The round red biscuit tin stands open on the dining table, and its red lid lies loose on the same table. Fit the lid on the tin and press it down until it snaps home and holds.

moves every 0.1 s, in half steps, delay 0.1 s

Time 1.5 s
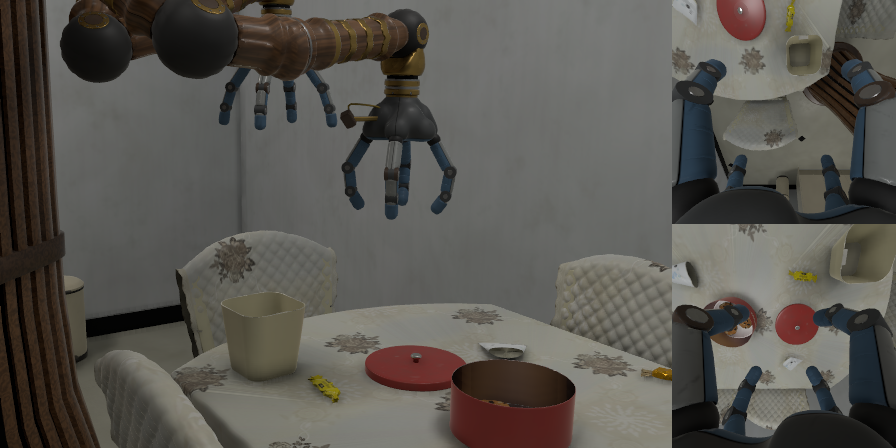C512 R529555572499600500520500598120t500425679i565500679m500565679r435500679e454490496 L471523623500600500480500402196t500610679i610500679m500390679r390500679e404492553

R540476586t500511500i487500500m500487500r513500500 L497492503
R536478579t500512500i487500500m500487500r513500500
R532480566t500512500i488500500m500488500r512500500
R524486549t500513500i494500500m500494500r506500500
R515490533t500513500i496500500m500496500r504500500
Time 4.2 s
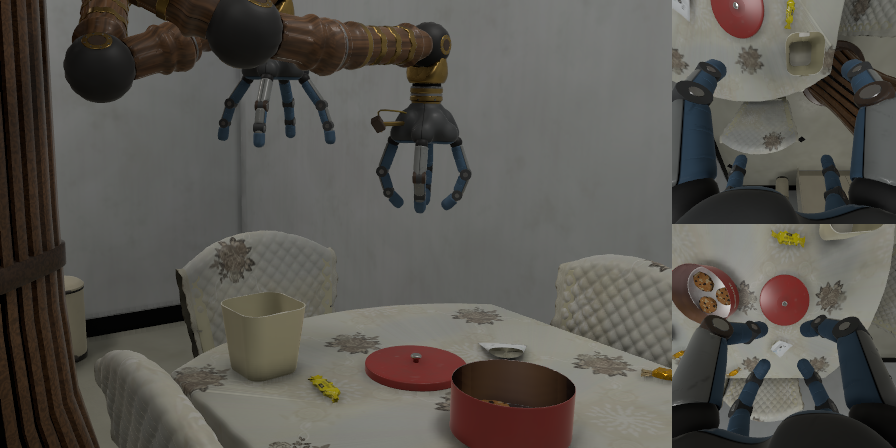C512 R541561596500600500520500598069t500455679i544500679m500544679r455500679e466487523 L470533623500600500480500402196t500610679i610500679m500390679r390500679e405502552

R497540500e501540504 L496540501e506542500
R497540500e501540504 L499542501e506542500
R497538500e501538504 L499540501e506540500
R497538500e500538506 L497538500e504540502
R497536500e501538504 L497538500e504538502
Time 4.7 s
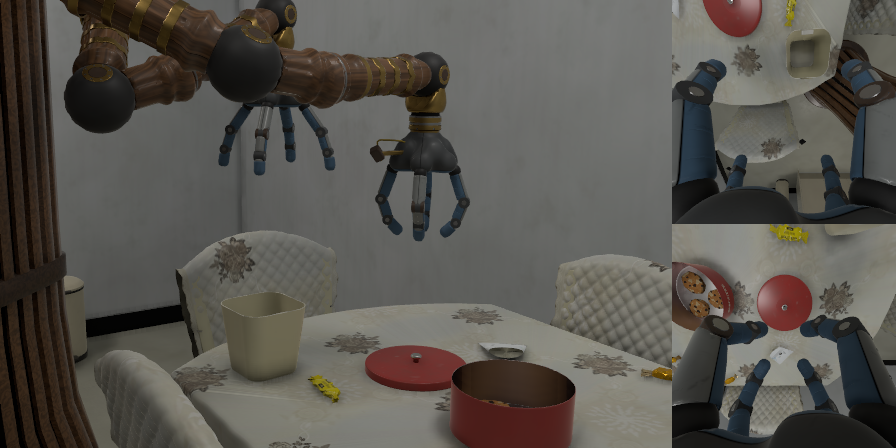C512 R541573596500600500520500598069t500455679i544500679m500544679r455500679e466499523 L470546623500600500480500402196t500610679i610500679m500390679r390500679e405514552

R497536500e501536504 L497536500e506538500
R497538500e501536504 L497538500e506538500
R497540500e501538504 L497540500e504540502
R497538500e501538504 L497538500e506540500
R499538501e501538504 L497540500e506540500
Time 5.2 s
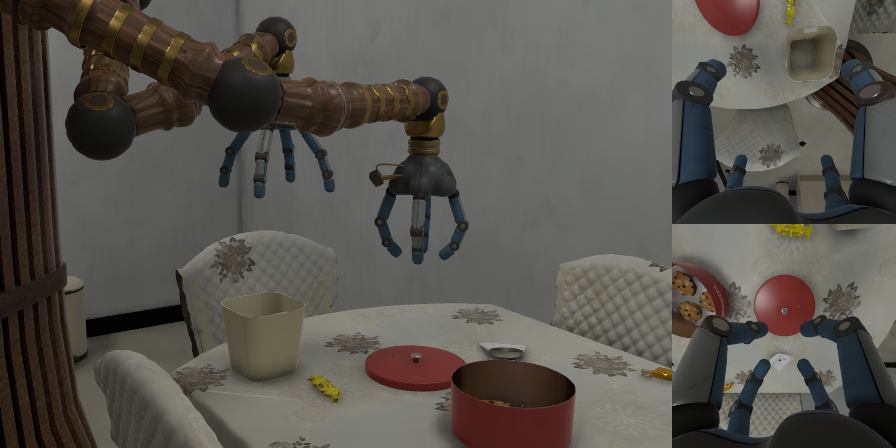C512 R541584596500600500520500598069t500455679i544500679m500544679r455500679e466510523 L470557623500600500480500402196t500610679i610500679m500390679r390500679e405525552

R499538501e501540504 L497540500e506542500
R497540500e501542504 L497540500e506542500
R497542500e501542504 L499542501e504542502
R497542500e500540506 L499544501e504542502
R497538500e501538504 L497540500e504540502
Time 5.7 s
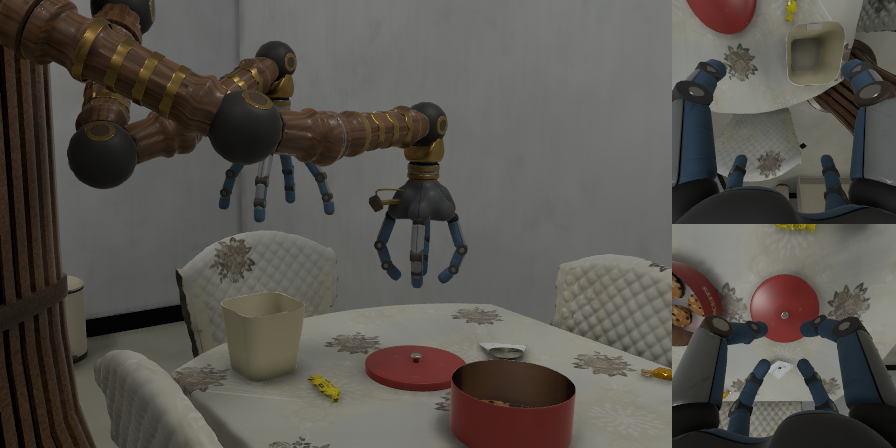C512 R541596596500600500520500598069t500455679i544500679m500544679r455500679e466522523 L470568623500600500480500402196t500610679i610500679m500390679r390500679e405536552

R499538499e501538504 L497538500e504540502
R499538499e501538504 L497538500e504540502
R497538500e501540504 L497538500e506540500
R497540500e501540504 L497540500e506540500
R497540500e501540504 L499540501e506542500
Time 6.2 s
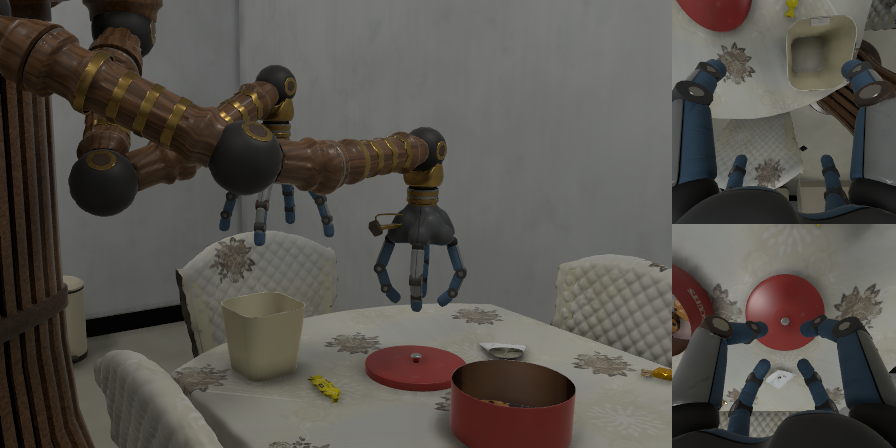C512 R541607596500600500520500598069t500455679i544500679m500544679r455500679e466533523 L470579623500600500480500402196t500610679i610500679m500390679r390500679e405547552

R497540500e501540504 L499542501e504542502
R499538501e501540504 L497540500e503542500
R499540501e501540504 L497540500e503542500
R497538500e501540504 L497538500e506540500
R497532500e501538501 L499532501e508538500
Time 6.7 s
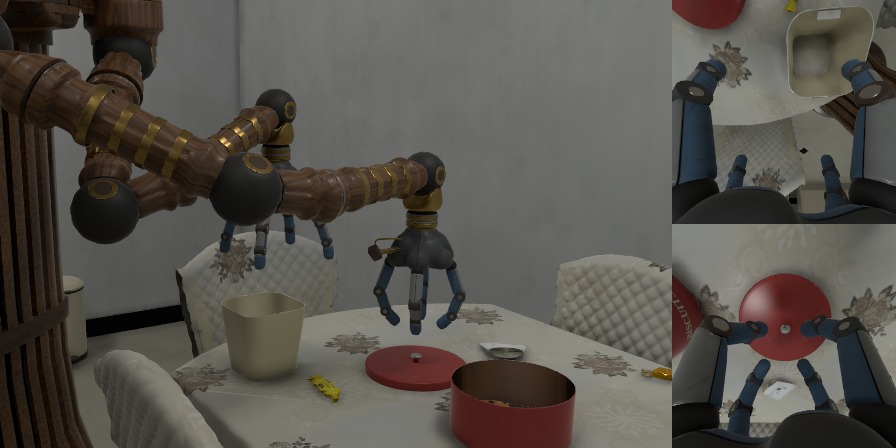C512 R541618596500600500520500598069t500455679i544500679m500544679r455500679e466545523 L470591623500600500480500402196t500610679i610500679m500390679r390500679e405559552

R497524500e501532501 L499524501e510534499
R497516500e503520503 L499518499e507522499
R497508500 Le503510500
L497502500
hold
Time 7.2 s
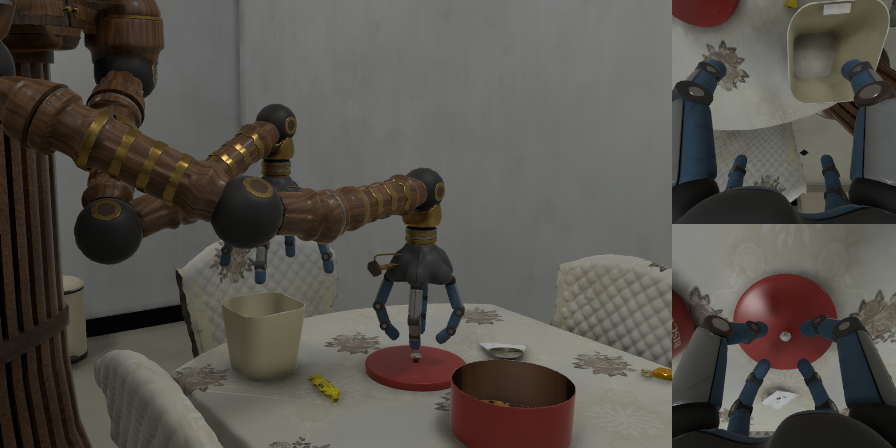C512 R541625596500600500520500598069t500455679i544500679m500544679r455500679e467552523 L470597623500600500480500402196t500610679i610500679m500390679r390500679e406567551

hold
hold
R500516503t500503500i497500500m500497500r502500500
R498532504t500508500i491500500m500491500r508500500
R498538504t500512500i488500500m500488500r511500500
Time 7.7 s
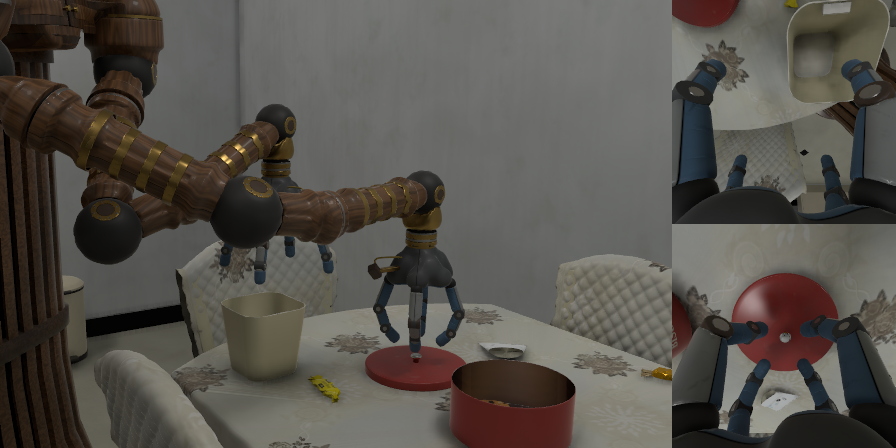C512 R541627596500600500520500598066t500457679i543500679m500543679r456500679e466552524 L470597623500600500480500402196t500610679i610500679m500390679r390500679e406567551

R499534501t500512500i488500500m500487500r512500500
R499528501t500512500i487500500m500487500r512500500
R497522500t500512500i487500500m500487500r512500500
R497516500t500512500i487500500m500487500r512500500
R497508500m500493499r513500500
